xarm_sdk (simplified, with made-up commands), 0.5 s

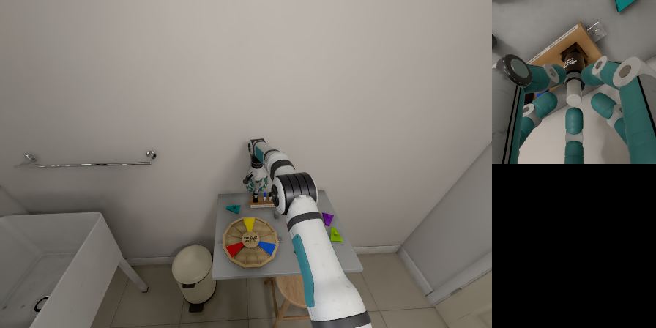R 780 126 913, 0 0 -100, 100 3 0, 34, tips 0 -25 146, 24 -8 146, 15 21 146, -14 20 146, -23 -8 147. Base. Camera 31 187 1651, 79 -1 -61, -1 -100 0
arm.set_servo_cartesian([779.7, 125.7, 912.8, 179.9, 0.2, 92.0])
arm.set_gripper_position(185)
arm.move_thumb(0.0, -25.4, 146.3)
arm.move_index(23.6, -7.7, 146.4)
arm.move_middle(14.7, 20.5, 146.4)
arm.move_ring(-14.4, 20.4, 146.2)
arm.move_little(-23.3, -7.9, 146.8)
base.move(0.0, 0.0, 0.0)

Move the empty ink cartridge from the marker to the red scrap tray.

arm.set_servo_cartesian([780.0, 125.5, 913.1, 179.9, 0.2, 92.0])
arm.set_gripper_position(122)
arm.move_thumb(0.0, -19.0, 146.3)
arm.move_index(16.7, -5.2, 146.6)
arm.move_middle(10.4, 14.7, 146.6)
arm.move_ring(-11.6, 15.1, 146.2)
arm.move_little(-15.8, -5.1, 145.9)
base.move(-0.1, -0.2, 0.0)
